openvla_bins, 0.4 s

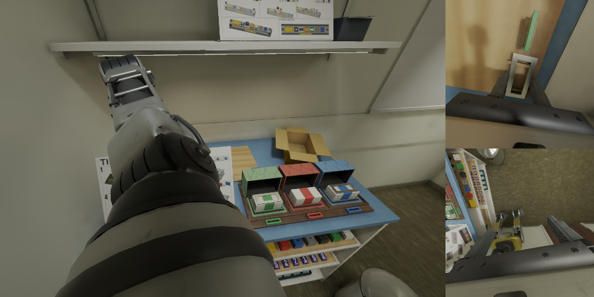R 352 156 -139, 0 81 58, 31 55 -77, 110. L -241 146 725, 0 82 58, 15 57 -81, 43. Base. Head 72 35. Camera 565, 0 -81 -58

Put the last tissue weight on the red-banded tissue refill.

128 128 128 128 128 128 255 128 81 94 128 128 128 77 128 128 128 128 128
